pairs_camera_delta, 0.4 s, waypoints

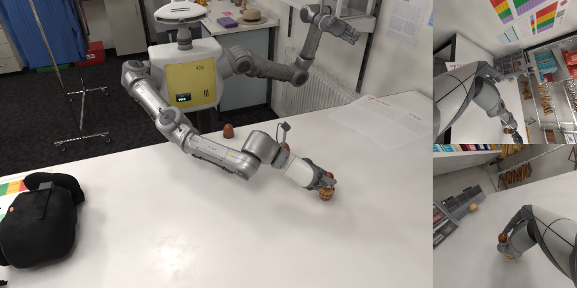R 332 98 961, 80 23 55, 36 54 -76, 11, tips 15 32 134, 17 70 135, 7 48 68, -11 46 60. L 503 -452 1288, -13 53 -84, -93 -36 -9, 104, tips 9 10 133, 25 -112 135, 6 -113 135, -11 -113 131. Base. Camera 1715, -5 -80 -60

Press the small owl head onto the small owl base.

R: position x=+1 y=+20 z=+16 grip=-11 thumb thumb_x=+3 thumb_y=+20 thumb_z=-6 index index_x=+3 index_y=-20 index_z=-7 middle middle_x=+0 middle_y=+0 middle_z=+0 ring ring_x=+0 ring_y=+0 ring_z=+0 | L: position x=+0 y=+0 z=+0 rotation rx=-0.1 ry=+0.0 rz=-0.1
